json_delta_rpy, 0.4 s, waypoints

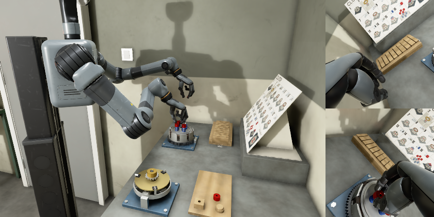R 520 76 116, 1 0 -100, 97 -25 1, 13, tips 14 33 123, 25 61 124, 6 65 125, -14 43 56. L 625 255 204, 0 1 -100, -86 51 0, 13, tips 17 -32 124, 25 -62 124, 6 -61 124, -13 -40 66. Base. Camera 194 -963 524, 22 93 -30, 97 -23 -1

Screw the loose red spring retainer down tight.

{"right": {"position": {"x": -0.2, "y": -1.5, "z": -0.6}, "rotation": {"roll": 0.0, "pitch": 0.1, "yaw": 0.1}, "grip": 0.21, "thumb": {"thumb_x": 0.4, "thumb_y": -3.6, "thumb_z": 0.1}, "index": {"index_x": 0.1, "index_y": 3.6, "index_z": 0.0}, "middle": {"middle_x": 0.0, "middle_y": 4.0, "middle_z": 0.2}, "ring": {"ring_x": 0.3, "ring_y": -1.1, "ring_z": 0.8}}, "left": {"position": {"x": 0.1, "y": -0.3, "z": -0.4}, "grip": 0.14, "thumb": {"thumb_x": 0.1, "thumb_y": -0.1, "thumb_z": 0.0}, "index": {"index_x": -0.2, "index_y": 0.0, "index_z": 0.0}, "middle": {"middle_x": 0.0, "middle_y": 0.1, "middle_z": -0.1}, "ring": {"ring_x": -0.2, "ring_y": -0.1, "ring_z": -0.4}}, "base": {"forward": 0.0, "left": -0.2, "turn_left": 0.0}}
